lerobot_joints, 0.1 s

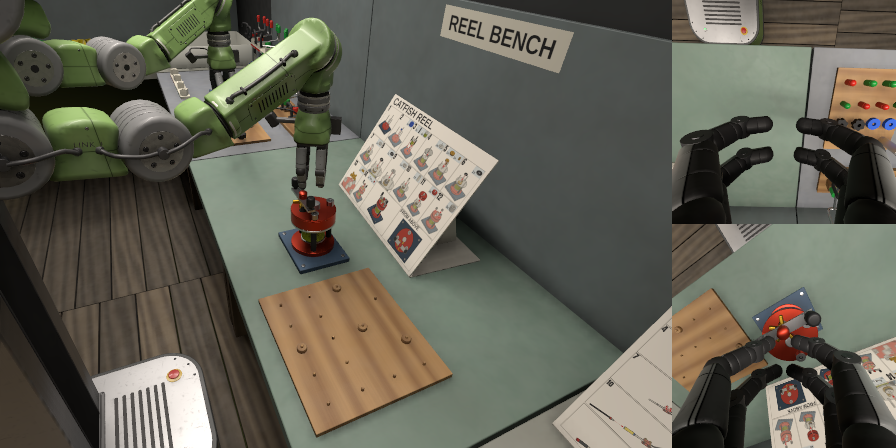R joints -13 -6 73 48 114 155 65, 513 -94 191, 0 0 -100, 47 88 0, 16, tips 18 -17 146, 18 16 146, -18 10 144, -18 -10 144. L joints 29 -15 84 48 112 158 -7, 447 400 204, 0 0 -100, 0 100 0, 22, tips 18 19 130, 18 -19 131, -18 -19 131, -18 19 131. Torso joints 775. Base. Camera 229 -758 588, 38 73 -57, 90 -43 6
{"right_j1.pos": -13.4, "right_j2.pos": -6.0, "right_j3.pos": 73.3, "right_j4.pos": 48.4, "right_j5.pos": 113.7, "right_j6.pos": 155.2, "right_j7.pos": 65.2, "right_grip.pos": 13, "right_thumb_x.pos": 17.9, "right_thumb_y.pos": -16.7, "right_thumb_z.pos": 146.4, "right_index_x.pos": 18.4, "right_index_y.pos": 15.7, "right_index_z.pos": 146.2, "right_middle_x.pos": -18.4, "right_middle_y.pos": 9.8, "right_middle_z.pos": 144.2, "right_ring_x.pos": -18.4, "right_ring_y.pos": -9.8, "right_ring_z.pos": 144.1, "left_j1.pos": 28.9, "left_j2.pos": -14.8, "left_j3.pos": 83.9, "left_j4.pos": 47.5, "left_j5.pos": 111.5, "left_j6.pos": 157.8, "left_j7.pos": -7.4, "left_grip.pos": 18, "left_thumb_x.pos": 18.1, "left_thumb_y.pos": 19.1, "left_thumb_z.pos": 130.4, "left_index_x.pos": 18.4, "left_index_y.pos": -19.1, "left_index_z.pos": 130.7, "left_middle_x.pos": -18.4, "left_middle_y.pos": -18.8, "left_middle_z.pos": 130.6, "left_ring_x.pos": -18.4, "left_ring_y.pos": 18.8, "left_ring_z.pos": 130.9, "t1.pos": 774.8, "forward.pos": 0.0, "left.pos": 0.0, "turn_left.pos": 0.0}

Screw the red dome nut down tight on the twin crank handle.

{"right_j1.pos": -13.8, "right_j2.pos": -5.8, "right_j3.pos": 74.5, "right_j4.pos": 46.4, "right_j5.pos": 115.2, "right_j6.pos": 153.4, "right_j7.pos": 57.7, "right_grip.pos": 14, "right_thumb_x.pos": 17.9, "right_thumb_y.pos": -16.5, "right_thumb_z.pos": 146.4, "right_index_x.pos": 18.4, "right_index_y.pos": 16.5, "right_index_z.pos": 146.3, "right_middle_x.pos": -18.4, "right_middle_y.pos": 15.0, "right_middle_z.pos": 145.9, "right_ring_x.pos": -18.4, "right_ring_y.pos": -15.7, "right_ring_z.pos": 145.7, "left_j1.pos": 28.9, "left_j2.pos": -14.7, "left_j3.pos": 83.8, "left_j4.pos": 47.5, "left_j5.pos": 111.5, "left_j6.pos": 157.8, "left_j7.pos": -7.4, "left_grip.pos": 17, "left_thumb_x.pos": 18.1, "left_thumb_y.pos": 19.5, "left_thumb_z.pos": 130.4, "left_index_x.pos": 18.4, "left_index_y.pos": -18.6, "left_index_z.pos": 130.6, "left_middle_x.pos": -18.4, "left_middle_y.pos": -18.9, "left_middle_z.pos": 130.5, "left_ring_x.pos": -18.4, "left_ring_y.pos": 18.9, "left_ring_z.pos": 130.8, "t1.pos": 774.8, "forward.pos": 0.0, "left.pos": 0.0, "turn_left.pos": 0.0}
